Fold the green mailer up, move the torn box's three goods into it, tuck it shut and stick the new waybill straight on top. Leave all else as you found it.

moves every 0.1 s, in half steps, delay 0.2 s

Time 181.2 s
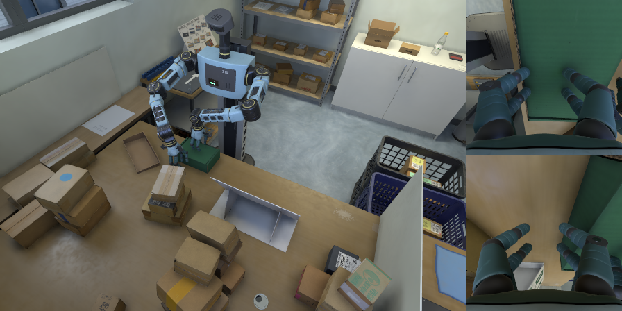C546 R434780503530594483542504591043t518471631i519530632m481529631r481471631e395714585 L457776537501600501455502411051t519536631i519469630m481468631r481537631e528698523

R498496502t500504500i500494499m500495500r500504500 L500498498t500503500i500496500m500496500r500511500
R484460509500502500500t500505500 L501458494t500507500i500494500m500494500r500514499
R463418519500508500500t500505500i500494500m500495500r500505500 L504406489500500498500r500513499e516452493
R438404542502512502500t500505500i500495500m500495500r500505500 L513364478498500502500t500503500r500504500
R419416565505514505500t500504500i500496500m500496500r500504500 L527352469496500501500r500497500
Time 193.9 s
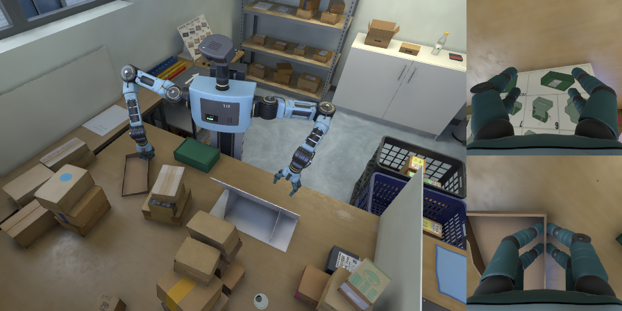C546 R381788522500599514598497520000t518495631i519508631m481507631r481494630e371679567 L571757448483599503575515436081t519549631i519451631m481451631r481549631e617693513

R500498510 B503501501
R500498508500502500500
hold
hold
hold
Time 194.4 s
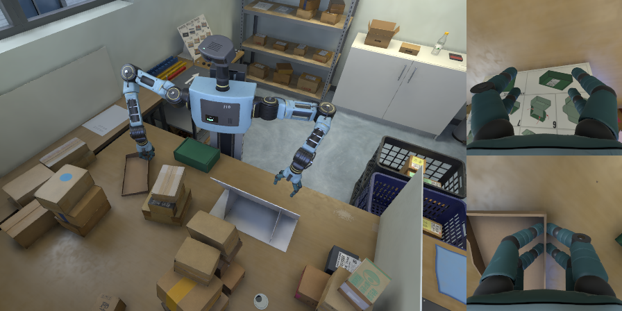C546 R381787523500599515598497520000t518495631i519508631m481507631r481494630e372677567 L572757447483599503576515436081t519549631i519451631m481451631r481549631e618693512

hold
R500500500
Rt500511495m500481489r500518490
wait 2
R508500469501502494500
R515500436502506488500
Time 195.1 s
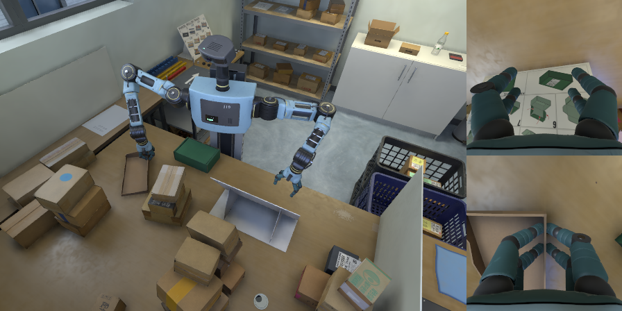C546 R381788523500599515598497519000t518494631i519508631m481507630r481494630e372677567 L572757447483599503576515436081t519549631i519451631m481451631r481549631e618693512

R523502409502508482500
R525502399502508480500
R525502397502508480500
R525500397502508480500
R524500395500510482500
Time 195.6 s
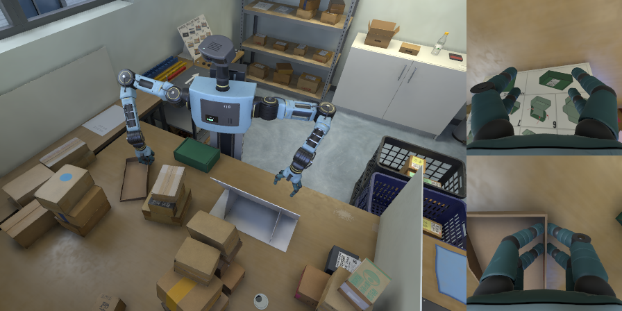C546 R383788511508598516598489516000t518494631i519508631m481507630r481494630e368683559 L572757447483599503576515436081t519549631i519451631m481451631r481549631e618693512

R522500394500512482500
R518500393499512484500
R515500395499512484500
R512500394499510484500
R509500396500508482500
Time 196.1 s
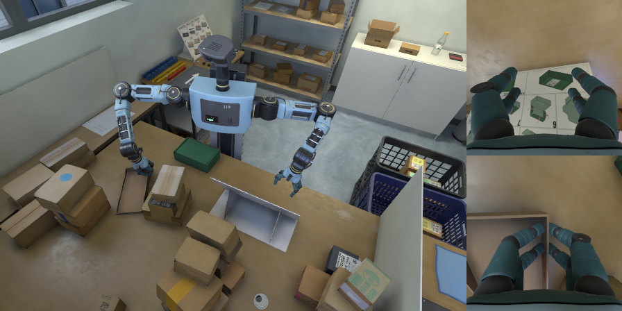C546 R388788490522596517597476509000t518495631i519509631m481508631r481494630e365694544 L572757447483599503576515436081t519549631i519451631m481451631r481549631e618693512

R507500397500506482500
R504500401498502481500e513532415
R500500408497498483500e517528418
R497500418497494483500e520526420
R493500425499492485500e526528426
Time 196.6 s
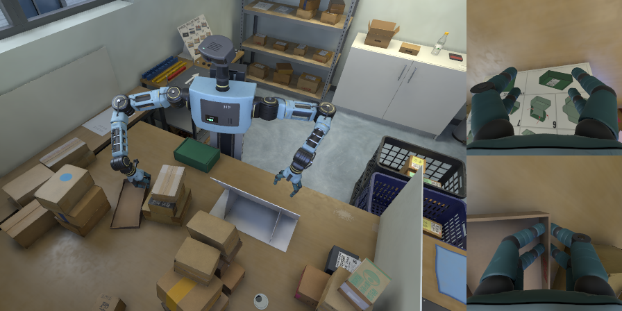C546 R390788469535592516593465503000t518495631i519509632m481508631r481494630e365702528 L572757447483599503576515436081t519549631i519451631m481451631r481549631e618693512

R492500429499490485500
R491500433498486487500t500509496i500477488r500516491
R495500436500484488500
R496500442500480492500
R497500446499478494500
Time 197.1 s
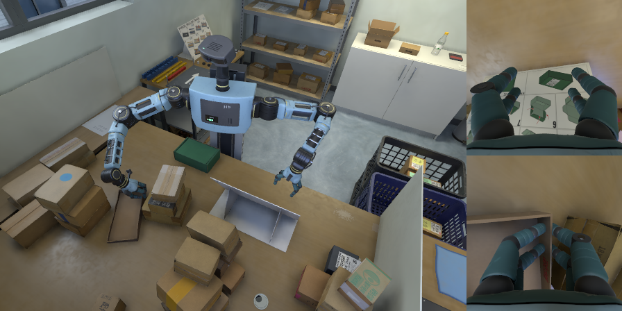C546 R389788453543588519589455508000t518496630i519510632m481509631r481494630e371708513 L572757447483599503576515436081t519549631i519451631m481451631r481549631e618693512

R500500449498474500500
R500498451497470504500
R499498457496466511500
R495498462492462517500
R490498467490462520500
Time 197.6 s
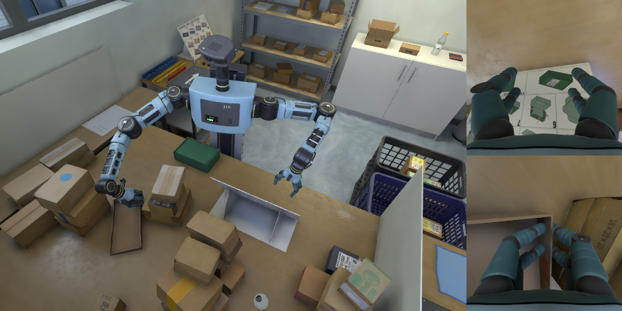C546 R388788442542587526585452522000t519496630i519510632m481508631r481494629e380712497 L572757447483599503576515436081t519549631i519451631m481451631r481549631e618693512

R484498470487464524500
R481498474487464524500t500508497i500476487m500479488r500516492
R478498477485466523500
R478498477483466523500
R477498481481466523500
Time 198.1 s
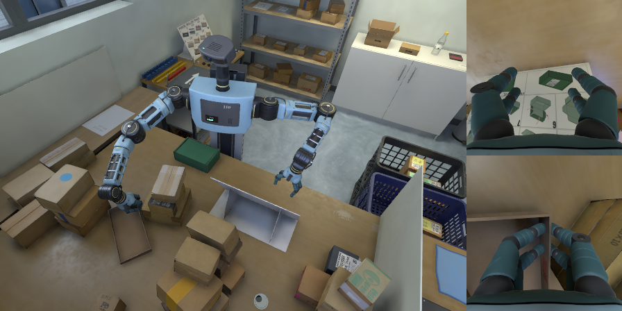C546 R385788435523593529582466545000t519496631i519509632m481508631r481494629e386711490 L572757447483599503576515436081t519549631i519451631m481451631r481549631e618693512

R477498481481466523500
R477498481479466522500e482482510
R475500483479464520500
R475500485478464518500
R470500486478464516500
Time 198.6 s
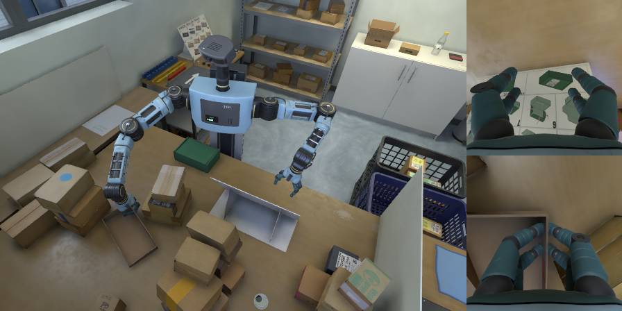C546 R380788430501598520573485567000t519495631i519508632m481507630r481494630e384708491 L572757447483599503576515436081t519549631i519451631m481451631r481549631e618693512

R468500485478464516500t500510495m500481489
R466500485477464514500
R466500487477466512500t500508496i500483491m500486492r500513493
R475500491484476509500t500503499i500494498m500495498r500505498
Rt500499500i500502500m500501500r500499500
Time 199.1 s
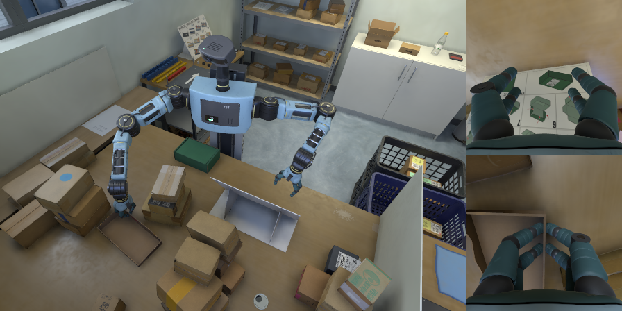C546 R374788426486599504555504584000t519494631i519507631m481507630r481493630e380705495 L572757447483598503576515436081t519549631i519451631m481451631r481549631e618693512

R492500498495494503500t500498500i500504500m500503500r500497500
Rt500496500i500505500m500505500r500495500
Rt500488499i500511500m500512500r500488500
Rt500490499i500508499m500510500r500492500
Ri500505499m500505500
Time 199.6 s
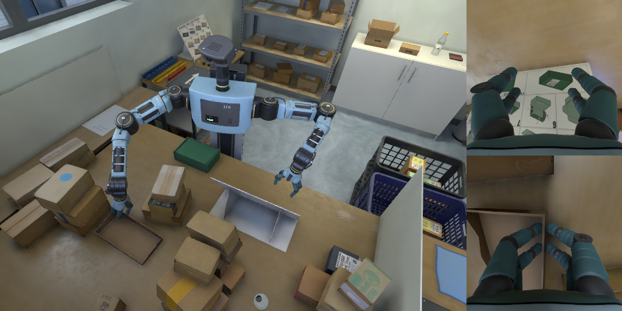C546 R371788425482598496545512589004t519491632i519511631m481510630r481490631e377705498 L572757447483599503576515436081t519549631i519451631m481451631r481549631e618693512

Rt500499500i500501500r500499500
hold
R502496502
R500482502
R500466502m500500501
R500452502
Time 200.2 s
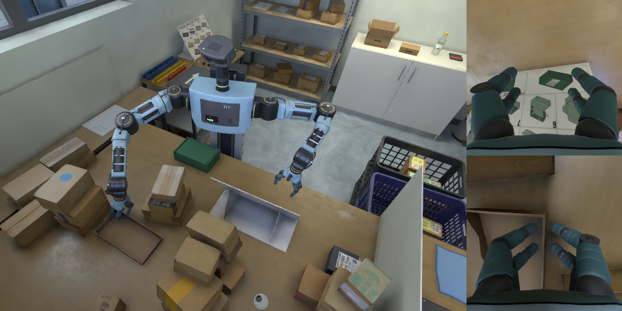C546 R371788425482598496545512589020t519482631i519518631m481518630r481482631e377705498 L572757447483599503576515436081t519549631i519451631m481451631r481549631e618693512

R500450502
R500462502
hold
hold
hold
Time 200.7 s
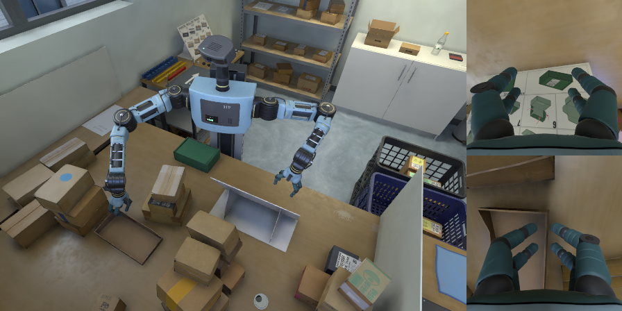C546 R371780425482598495545513589020t519482631i519518631m481518631r481482631e376702500 L572757447483599503576515436081t519549631i519451631m481451631r481549631e618693512

hold
hold
hold
R518478542t500498500i500501500m500501500r500498501 L505490497502476498500t500512500i500488500m500488500r500511500
R537454579498498498500e457468571 L507482493503452496500t500515500i500483499m500483500r500517500
R550416584493490496500t500499500r500499500 L510476490505434495500t500513500i500485499m500485500r500515500
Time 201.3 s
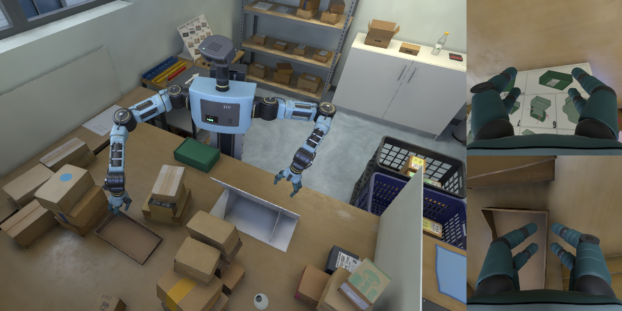C546 R371779425482598496545512589020t519482631i519518631m481518631r481482631e375702500 L572757447483599503576515437082t519549631i519451631m481451631r481549631e618693512

R556386565489482492500i500501500 L512472490505428495500t500507500
R560366537486476491500 L513472488505424495500
R563356519486472491500 L513472486505424495500
R571352513484468490500 L513474486506424493500
R576352509482468488500 L513472486506424493500
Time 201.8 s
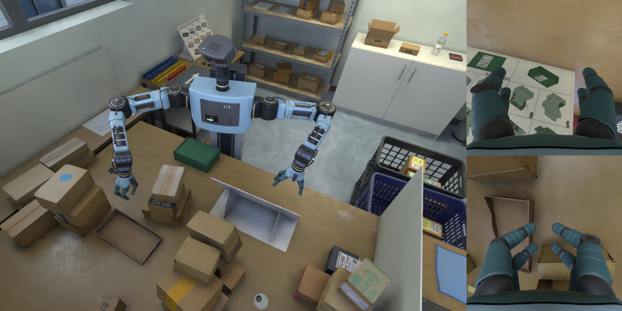C546 R381760437486598487537517591023t519480631i519519631m481519631r481481631e368695515 L574752445486599499596514477112t519566631i519434631m481434631r481566631e618693513

R586358509482466488500 L513472488505424495500
R594364509482468488500 L513472488505424495500
R607374508482468490500e504468493 L513472486505424495500
R617384508482468490500 L513472486505424495500
R627396508482468490500 L511472486505424495500
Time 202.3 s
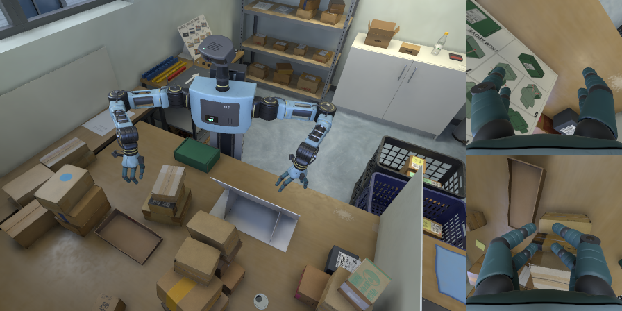C546 R397732438497596473518527594023t519481631i519520631m481519631r481481631e366689521 L577747442491600497595510530112t519566631i519434630m481434631r481566631e618692511

R637408510482470488500 L511472488505422495500
R645424509484470489500 L511472488506422493500
R653438511484472489500 L513472488506424493500
R659452512484472490500e535470430 L513472486506424493500
R663464513484472490500e540470426 L513474486505428495500
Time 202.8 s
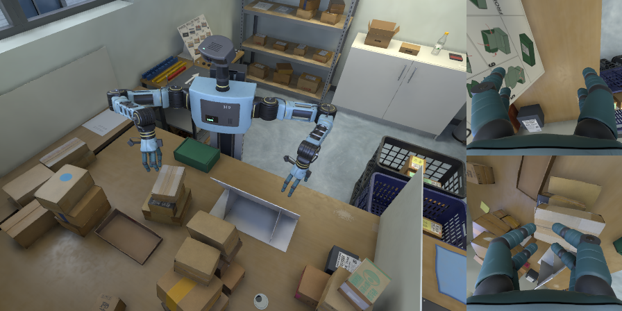C546 R424713438509592462501538592023t519481631i519520631m481519631r481481631e368683515 L579741439497600498567504574112t519566631i519434630m481434631r481566631e617692508

R664476515484472490500e549470422 L508480491503448496500
R666484516484472489500 L505488497502470498500
R666492518484472489500
R666500518482470488500
R665506520480466488500
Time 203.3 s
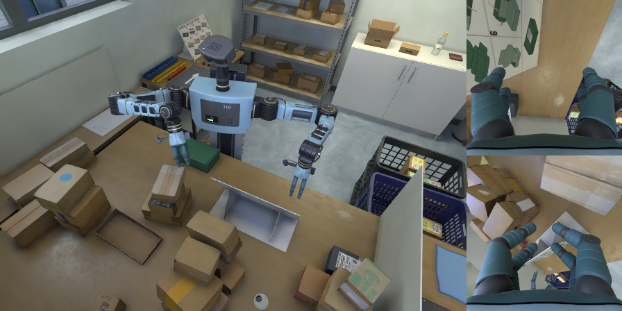C546 R456707440521586455487549586023t519480631i519520631m481519631r481481631e376677500 L581737436500600500534500594112t519566631i519434630m481434631r481566631e617691504

R665508520480464488500e578492426
R665510522479462485500
R657512522477460485500
R614508519482470488500
R565504513
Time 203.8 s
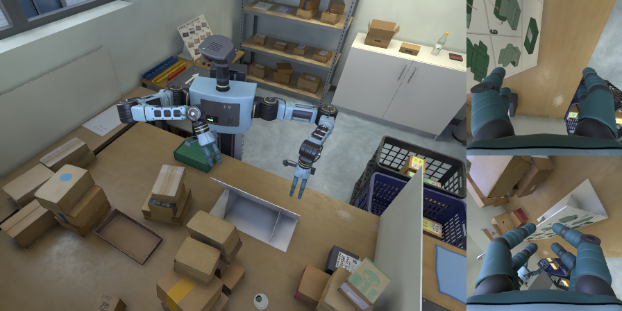C546 R489708442538578451472561574023t519481631i519520631m481519631r481481631e392675484 L582737436500600500533500594112t519566631i519434630m481434631r481566631e617691504

R525502507495492495500
hold
hold
hold
hold
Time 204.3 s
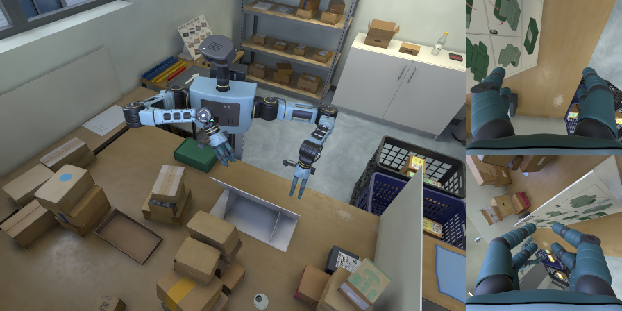C546 R500709444546573450467566567023t519481631i519520631m481519631r481481631e399676478 L581737436500600500533500594112t519566631i519434630m481434631r481566631e617691504

hold
R497498504 L497498504
R495498503 L495498503
hold
hold
hold
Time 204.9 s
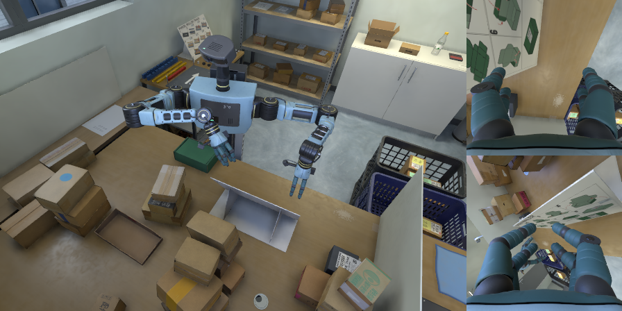C546 R501709444547573450467567567023t519481631i519520631m481519631r481481631e399676478 L581737436500600500533500594112t519566631i519434630m481434631r481566631e617691504

hold
B500505499
B499513497
B498523494
B498532492
B498540490
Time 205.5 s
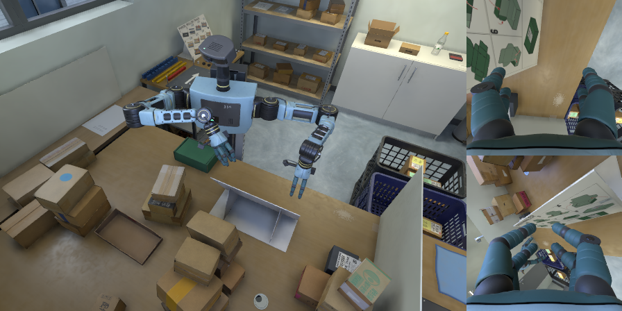C546 R501709444547573450468567567023t519481631i519520631m481519631r481481631e401676479 L582737436500600500534500594112t519566631i519434630m481434631r481566631e619691503

B497546488
B496552486
B496556485
B497558485
B497559485
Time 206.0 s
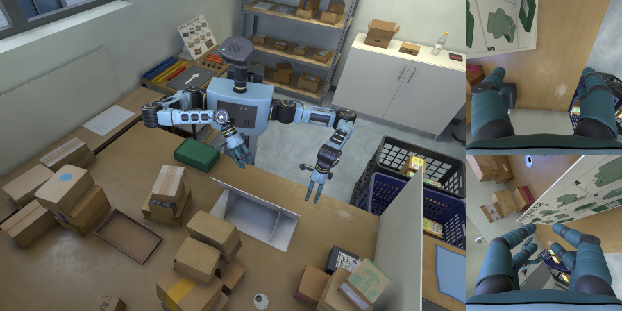C546 R520709441545573448470567568023t519481631i519520631m481519631r481481631e421676480 L601737430500600500538500593112t519566631i519434630m481434631r481566631e640691495

B496559485
B496557486
R497498505 B497553487
B497547488
B497541489
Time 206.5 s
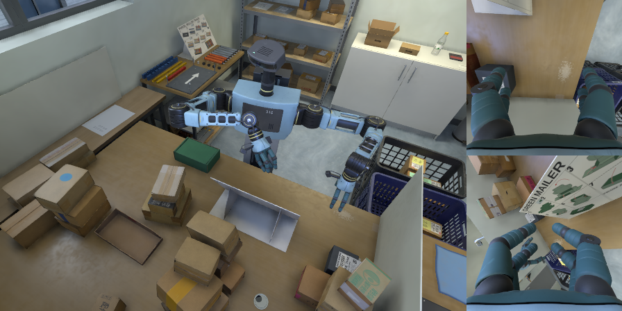C546 R547709435541573446474567570023t519481631i519520631m481519631r481481631e449677480 L627737420500600500543500590112t519566631i519434630m481434631r481566631e668691483

B498534491
B499525493
B499516496
B499507498
hold
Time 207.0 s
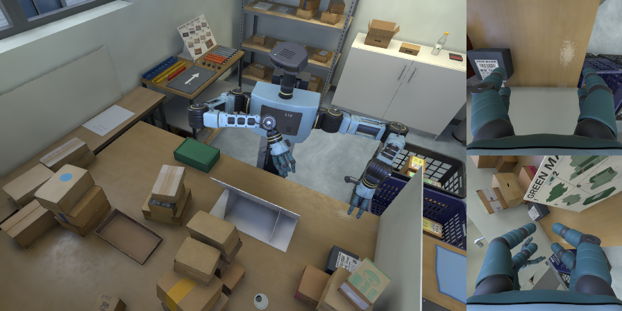C546 R564709431539573444477567571023t519481631i519520631m481519631r481481631e467677480 L643737412500600500546500589112t519566631i519434630m481434631r481566631e687691474

hold
hold
hold
hold
hold
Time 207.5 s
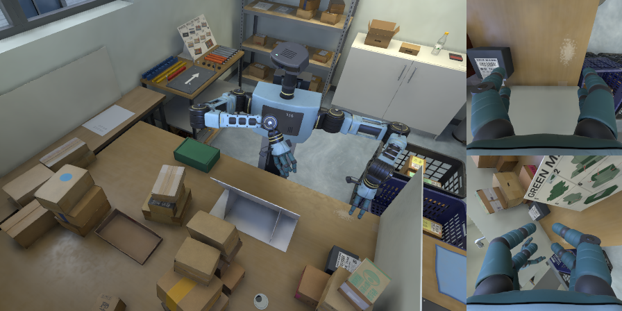C546 R564709431539573444477567571023t519481631i519520631m481519631r481481631e469677480 L643737412500600500547500589112t519566631i519434630m481434631r481566631e688691473

hold
hold
hold
hold
hold
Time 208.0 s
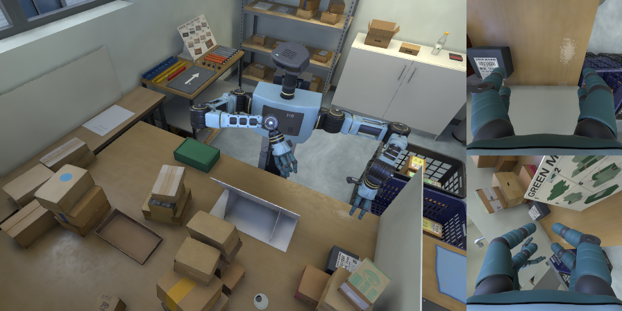C546 R565709431539573444477567571023t519481631i519520631m481519631r481481631e469676479 L644737412500600500546500589112t519566631i519434630m481434631r481566631e688691473

Lt500504498i500496499m500496498r500504498
Lt500514493i500487494m500487493r500513494
Lt500522487i500478487m500478487r500522487
Lt500523484i500476484m500476484r500524484
Lm500482487
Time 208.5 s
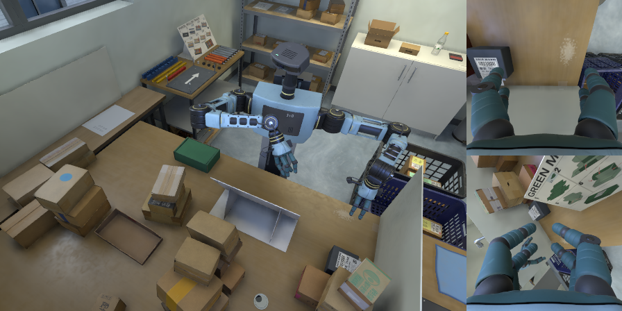C546 R565709431539573444477567571023t519481631i519520631m481519631r481481631e469676479 L644737412500600500546500589112t519571629i519430629m481430629r481570629e688691473

Lt500508493
hold
Lr500502498
R501504504498498500500 L496500497t500494504i500504503m500505504r500496503
R527538506493488496500 L486516460t500487509i500513508m500514509r500487508
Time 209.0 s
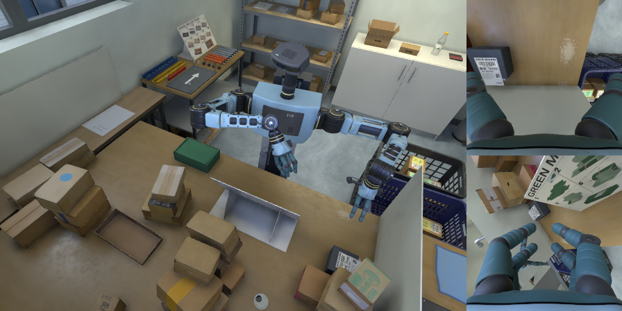C546 R565709431539573444477567571023t519481631i519520631m481519631r481481631e469676479 L644737412500600500546500589112t519594613i519406614m481405613r481594614e688691473

R557580510485476495500 L473536415t500487508r500487508
R581618515479466492500 L461552380t500488508i500511507m500511506r500487508
R590636520475462491500 L455560362498502500500t500496503i500506504m500509506r500495503
R587646532473460490500 L454562364t500495503m500504502r500495503
R583648544473460490500 L455562372i500504502m500502501r500498501
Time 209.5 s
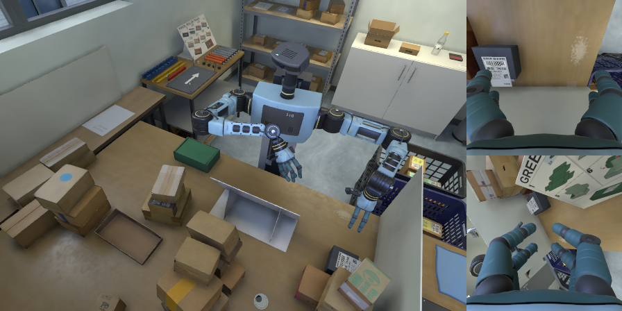C546 R574721431548568444471573562023t519481631i519520631m481519631r481481631e471683476 L640743398500600501546499589112t519578624i519419622m481419622r481580622e684690463

R575650552473460490500 L458564387t500494503i500507503m500504502r500494503e413512407
R566654556473460490500 L460566396t500499501i500503502m500502501r500499501
R561656562473460490500 L463566403t500498501i500505503m500504503r500497502
R553652562475460491500 L466564409t500502499i500499500m500500501r500500501
R538614553481470494500 L474548436
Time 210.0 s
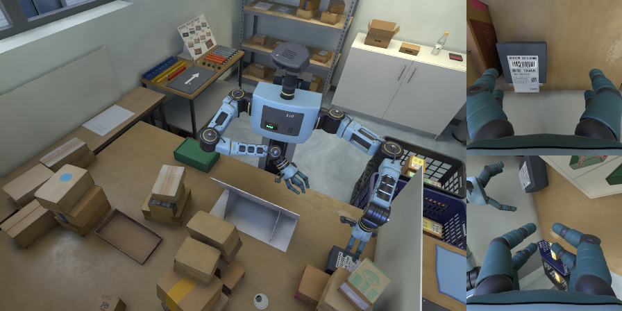C546 R590751438566554448462584539023t519481631i519520631m481519631r481481631e478705474 L631756374499600501547499588112t519574626i519425626m481425625r481576625e668693443

R521568535 L485526464
hold
hold
R499502504500498500500
hold
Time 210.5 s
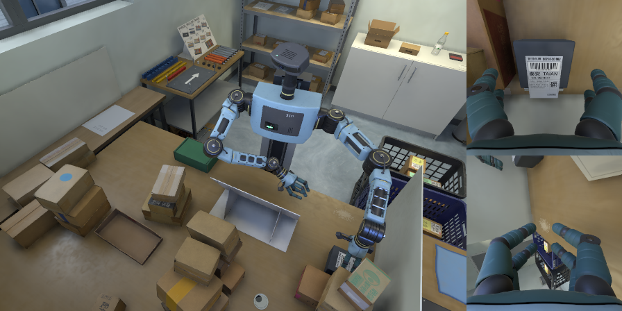C546 R596768446575547454460588524023t519481631i519520631m481519631r481481631e481723479 L628763363500600500547500588112t519575626i519425626m481424626r481575626e655696434

hold
L498498502
hold
L500516502
L499554504
L499584504
